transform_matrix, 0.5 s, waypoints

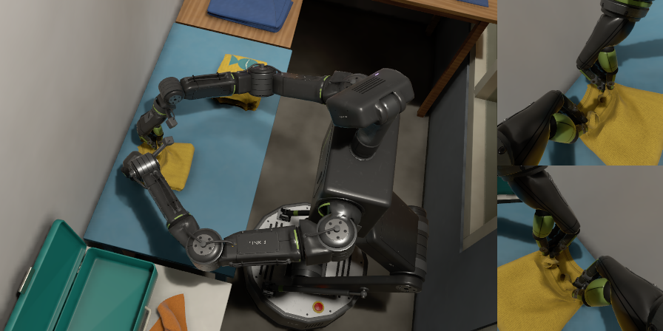R 614 -63 819, -23 9 -97, 88 44 -17, 0, tips 15 39 126, 22 53 126, 3 54 126, -12 47 122, -28 49 109. L 610 40 822, -21 -10 -97, -88 46 15, 0, tips 15 -39 125, 21 -52 126, 5 -51 125, -12 -47 122, -28 -49 109. Base. Camera 238 673 2234, 4 -46 -89, -97 -22 7
right matrix: -0.411 0.882 -0.230 0.614 0.893 0.440 0.094 -0.063 0.185 -0.167 -0.969 0.819; gripper: 0.000; thumb: 0.015 0.039 0.126; index: 0.022 0.053 0.126; middle: 0.003 0.054 0.126; ring: -0.012 0.047 0.122; little: -0.028 0.049 0.109
left matrix: -0.432 -0.876 -0.213 0.610 -0.883 0.459 -0.096 0.040 0.182 0.147 -0.972 0.822; gripper: 0.000; thumb: 0.015 -0.039 0.125; index: 0.021 -0.052 0.126; middle: 0.005 -0.051 0.125; ring: -0.012 -0.047 0.122; little: -0.028 -0.049 0.109
base: 0.000 0.000 0.000

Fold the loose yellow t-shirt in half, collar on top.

right matrix: -0.412 0.883 -0.226 0.613 0.893 0.441 0.095 -0.064 0.184 -0.163 -0.969 0.818; thumb: 0.019 0.077 0.106; index: 0.018 0.031 0.116; middle: 0.005 0.043 0.120
left matrix: -0.432 -0.877 -0.208 0.609 -0.883 0.459 -0.097 0.040 0.181 0.142 -0.973 0.820; thumb: 0.019 -0.073 0.107; index: 0.019 -0.032 0.116; middle: 0.005 -0.042 0.121
